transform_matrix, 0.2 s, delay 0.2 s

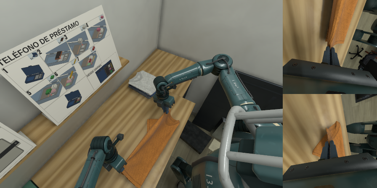R 398 -216 104, -31 -1 -95, -95 -1 31, 4. L 397 171 103, -31 -1 -95, -95 -1 31, 4. Base. Camera 241 219 825, 38 -49 -79, -78 -62 0
right matrix: 0.009 -0.950 -0.311 0.398 -1.000 -0.008 -0.006 -0.216 0.003 0.311 -0.950 0.104; gripper: 0.004
left matrix: 0.012 -0.949 -0.315 0.397 -1.000 -0.010 -0.008 0.171 0.004 0.315 -0.949 0.103; gripper: 0.004
base: 0.000 0.000 0.000

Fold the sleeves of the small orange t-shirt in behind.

right matrix: 0.009 -0.942 -0.337 0.405 -1.000 -0.009 -0.004 -0.216 0.000 0.337 -0.942 0.098; gripper: 0.003
left matrix: 0.012 -0.942 -0.336 0.405 -1.000 -0.011 -0.005 0.170 0.001 0.336 -0.942 0.096; gripper: 0.003
